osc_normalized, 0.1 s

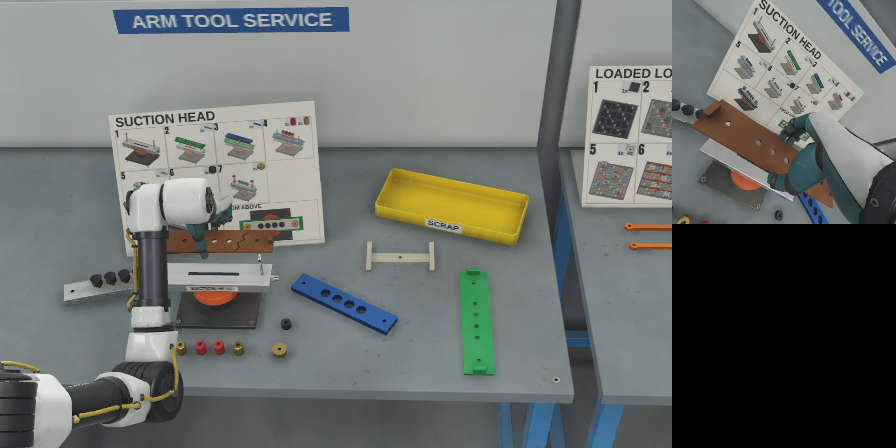R 569 -333 187, 0 0 -100, 100 0 0, 51, tips 15 13 124, 24 78 126, 6 78 125, -10 43 56, -22 42 51. Base. Camera -596 -681 1379, 71 6 -70, 4 -100 -5

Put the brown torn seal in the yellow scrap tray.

[0.010, -0.023, 0.019, -0.001, -0.015, 0.000, 0.25, 0.000, 0.000, 0.000, 0.000, 0.000, 0.000, 0.000, 0.000, 0.000, 0.000, 0.000, 0.000, 0.000, 0.000, 0.000, 0.000, 0.000, 0.000]
